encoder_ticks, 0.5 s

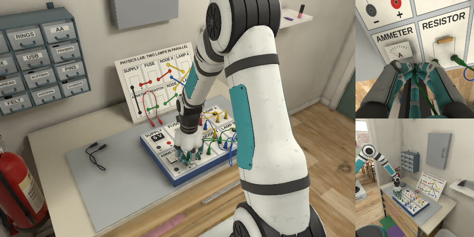R joints 16 33 117 0 29 141, 502 -123 82, 0 0 -100, -92 -40 0, 14, tips 0 -15 146, 14 -3 146, 8 13 147, -9 12 147, -14 -3 146. Torso joints 728. Base. Camera -35 255 811, 66 -41 -63, -52 -85 1
2225,2429,3382,2046,2381,3652,14,0,-15,146,14,-3,146,8,13,147,-9,12,147,-14,-3,146,728,0,0,2048

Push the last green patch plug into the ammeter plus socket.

2226,2432,3383,2047,2377,3651,33,0,-25,147,24,-8,146,14,20,147,-15,21,147,-24,-7,146,728,0,0,2048
